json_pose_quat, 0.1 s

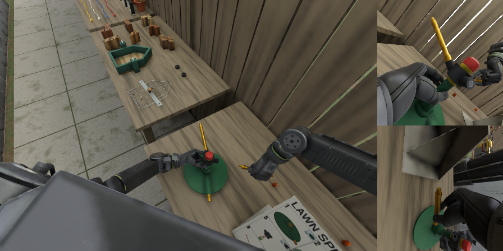R 396 -126 167, 29 37 -88, -95 2 -30, 1, tips 13 31 104, 13 50 105, 6 38 53, -9 35 47, -18 35 43. L 390 39 99, -19 -98 -4, -98 19 -1, 16, tips 13 -25 104, 20 -53 105, 5 -54 105, -9 -36 47, -18 -35 43. Base. Camera 120 22 769, 52 19 -83, 33 -94 0
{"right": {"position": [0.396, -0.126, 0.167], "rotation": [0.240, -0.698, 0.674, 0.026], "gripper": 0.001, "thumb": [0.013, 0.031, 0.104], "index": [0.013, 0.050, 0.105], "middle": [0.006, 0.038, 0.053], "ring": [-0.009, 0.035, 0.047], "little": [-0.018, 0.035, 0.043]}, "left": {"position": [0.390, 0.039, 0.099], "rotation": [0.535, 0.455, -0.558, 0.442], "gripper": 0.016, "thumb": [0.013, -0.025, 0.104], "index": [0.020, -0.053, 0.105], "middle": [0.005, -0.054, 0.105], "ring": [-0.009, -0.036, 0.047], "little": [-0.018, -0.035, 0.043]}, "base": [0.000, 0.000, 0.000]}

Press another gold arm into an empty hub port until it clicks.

{"right": {"position": [0.393, -0.075, 0.188], "rotation": [0.257, -0.757, 0.593, 0.097], "gripper": 0.000, "thumb": [0.014, 0.043, 0.100], "index": [0.015, 0.039, 0.101], "middle": [0.006, 0.037, 0.054], "ring": [-0.008, 0.035, 0.047]}, "left": {"position": [0.390, 0.040, 0.099], "gripper": 0.001, "thumb": [0.015, -0.043, 0.098], "index": [0.018, -0.041, 0.101], "middle": [0.004, -0.045, 0.102], "ring": [-0.009, -0.036, 0.046]}}
